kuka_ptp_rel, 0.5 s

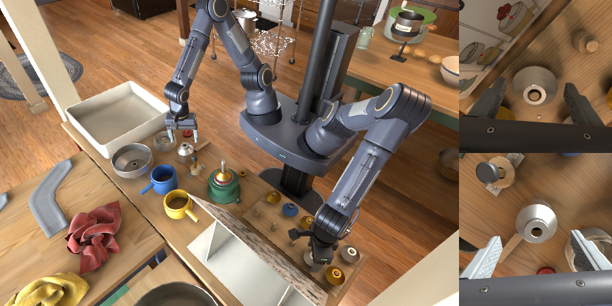R joints -5 26 -12 109 -21 45 -36, 429 -259 892, 0 0 -100, 71 -71 0, 86. L joints 24 34 0 101 -29 40 -53, 438 382 817, 1 0 -100, -77 -64 0, 72. Torso joints 494. Base. Camera 883 454 1670, -49 -49 -72, -70 71 0

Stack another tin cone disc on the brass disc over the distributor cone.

L: PTP_REL {A1 0.03, A2 0.01, A3 0.03, A4 -0.04, A5 0.04, A6 0.08, A7 -0.06}
L: GRIP(54.4)
